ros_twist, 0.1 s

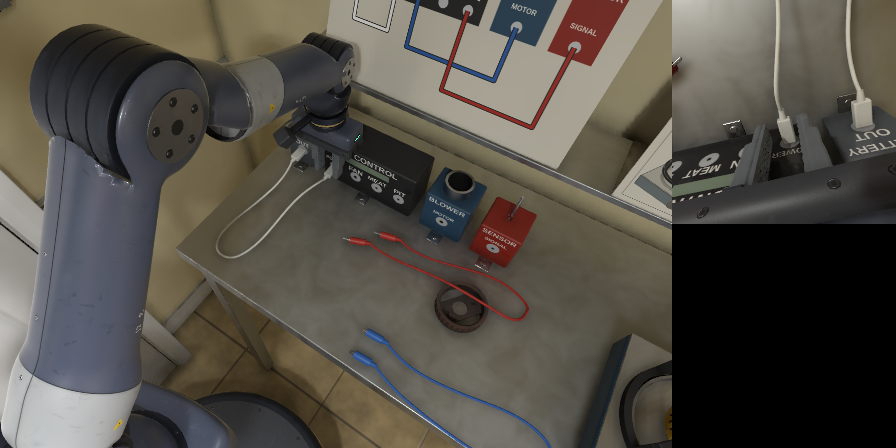R 608 -99 62, 1 0 -100, 24 97 1, 28. Base. Camera 126 -275 671, 51 17 -84, 31 -95 -1

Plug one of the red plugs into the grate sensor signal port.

twist: {linear: {x: -0.052, y: -0.018, z: 0.112}, angular: {x: -0.01, y: -0.14, z: 1.14}}
gripper: {position: 0.025}
cmd_vel: {linear: {x: 0.000, y: 0.000}, angular: {z: 0.00}}
